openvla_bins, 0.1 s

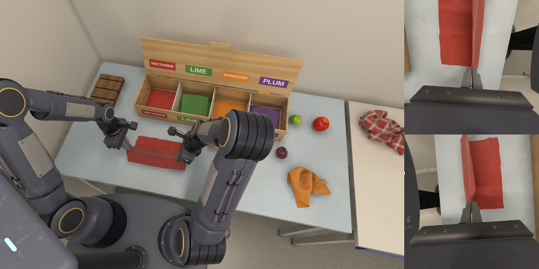R -88 86 965, -42 41 81, 19 -83 52, 3. L -300 48 982, 15 55 82, -19 83 -52, 2. Base. Camera 1003, 0 -43 -90

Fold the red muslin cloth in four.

129 125 132 125 127 128 11 129 125 132 126 128 128 1 128 128 128
